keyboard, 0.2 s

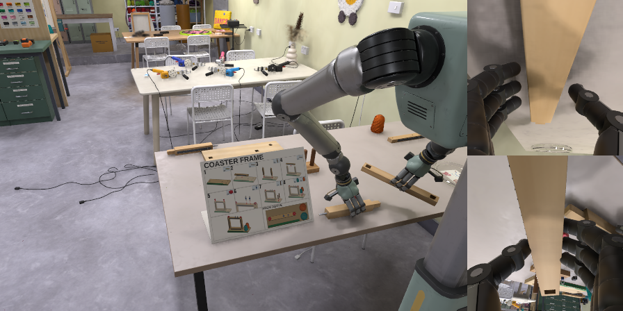R 680 721 1077, -28 90 33, -60 10 -79, 30, tips 0 -23 144, 23 25 146, 0 24 146, -23 24 146. L 491 822 1041, 40 91 11, -27 0 96, 55, tips 0 37 145, 23 -36 146, 0 -36 146, -23 -36 146. Base. Camera 1594, 0 49 87, 100 -1 0

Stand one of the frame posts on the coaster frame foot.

R> x15 L> d1 f3 x1
